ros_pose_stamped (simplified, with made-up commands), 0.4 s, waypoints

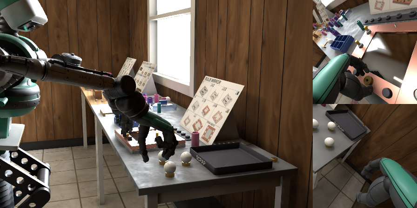R 440 -368 914, 0 0 -100, 99 17 0, 43, tips 15 18 124, 24 76 126, 6 76 125, -10 40 66, -21 39 60. L 481 225 816, 1 -1 -100, -52 -85 0, 31, tips 15 -23 124, 24 -69 125, 7 -70 125, -10 -40 66, -21 -39 59. Base. Camera 189 -1207 1222, 28 94 -19, 96 -29 -1
right_pose: {position: {x: 0.4396, y: -0.3683, z: 0.9135}, orientation: {x: -0.644, y: -0.765, z: -0.001, w: 0.001}}
right_gripper: {position: 0.0435}
right_thumb: {thumb_x: 0.0145, thumb_y: 0.0176, thumb_z: 0.1243}
right_index: {index_x: 0.0237, index_y: 0.0762, index_z: 0.1257}
right_middle: {middle_x: 0.0065, middle_y: 0.0759, middle_z: 0.1252}
right_ring: {ring_x: -0.0099, ring_y: 0.0402, ring_z: 0.0657}
right_little: {little_x: -0.0211, little_y: 0.0387, little_z: 0.0601}
left_pose: {position: {x: 0.4811, y: 0.2254, z: 0.8164}, orientation: {x: 0.963, y: -0.270, z: 0.008, w: 0.004}}
left_gripper: {position: 0.0314}
left_thumb: {thumb_x: 0.0146, thumb_y: -0.0234, thumb_z: 0.1245}
left_index: {index_x: 0.0243, index_y: -0.0695, index_z: 0.1253}
left_middle: {middle_x: 0.0068, middle_y: -0.0702, middle_z: 0.1254}
left_ring: {ring_x: -0.0098, ring_y: -0.0402, ring_z: 0.0659}
left_little: {little_x: -0.0214, little_y: -0.0391, little_z: 0.0595}
base: {forward: 0.0000, left: 0.0000, turn_left: 0.000}

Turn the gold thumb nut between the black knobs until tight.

right_pose: {position: {x: 0.4394, y: -0.3683, z: 0.9131}, orientation: {x: -0.644, y: -0.765, z: -0.001, w: 0.001}}
right_gripper: {position: 0.0432}
right_thumb: {thumb_x: 0.0146, thumb_y: 0.0174, thumb_z: 0.1246}
right_index: {index_x: 0.0236, index_y: 0.0762, index_z: 0.1257}
right_middle: {middle_x: 0.0065, middle_y: 0.0762, middle_z: 0.1256}
right_ring: {ring_x: -0.0099, ring_y: 0.0401, ring_z: 0.0651}
right_little: {little_x: -0.0208, little_y: 0.0386, little_z: 0.0600}
left_pose: {position: {x: 0.4796, y: 0.2249, z: 0.8149}, orientation: {x: 0.978, y: -0.211, z: 0.002, w: 0.002}}
left_gripper: {position: 0.0315}
left_thumb: {thumb_x: 0.0147, thumb_y: -0.0235, thumb_z: 0.1245}
left_ring: {ring_x: -0.0098, ring_y: -0.0402, ring_z: 0.0658}
left_little: {little_x: -0.0212, little_y: -0.0391, little_z: 0.0596}
